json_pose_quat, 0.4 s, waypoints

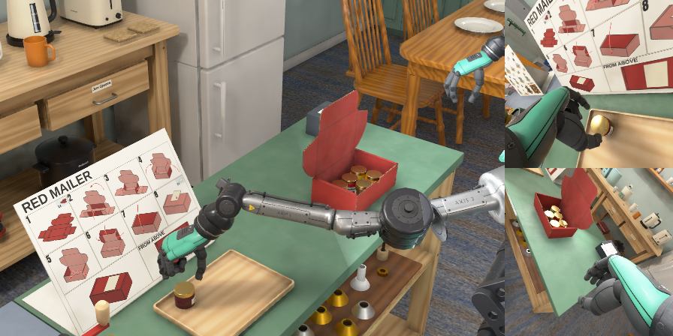R 384 -359 1016, -1 0 -100, 86 50 0, 31, tips 15 24 125, 21 70 125, 4 70 125, -12 70 121, -27 72 109. L 643 611 904, -1 0 -100, -84 -55 0, 35, tips 15 -13 125, 15 -81 125, 6 -44 74, -10 -41 66, -21 -40 59. Base. Camera -76 1454 1805, 47 -72 -50, -83 -55 1
{"right": {"position": [0.384, -0.359, 1.016], "rotation": [0.003, -0.499, -0.867, 0.001], "gripper": 0.031, "thumb": [0.015, 0.024, 0.125], "index": [0.021, 0.070, 0.125], "middle": [0.004, 0.070, 0.125], "ring": [-0.012, 0.070, 0.121], "little": [-0.027, 0.072, 0.109]}, "left": {"position": [0.643, 0.611, 0.904], "rotation": [0.000, 0.879, -0.477, -0.004], "gripper": 0.035, "thumb": [0.015, -0.013, 0.125], "index": [0.015, -0.081, 0.125], "middle": [0.006, -0.044, 0.074], "ring": [-0.010, -0.041, 0.066], "little": [-0.021, -0.040, 0.059]}, "base": [0.000, 0.000, 0.000]}

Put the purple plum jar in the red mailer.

{"right": {"position": [0.384, -0.358, 1.016]}, "left": {"position": [0.642, 0.609, 0.869], "rotation": [0.000, 0.879, -0.477, -0.003], "gripper": 0.037, "thumb": [0.015, -0.011, 0.125], "index": [0.015, -0.082, 0.125], "middle": [0.006, -0.044, 0.075], "ring": [-0.010, -0.040, 0.066], "little": [-0.021, -0.039, 0.059]}}
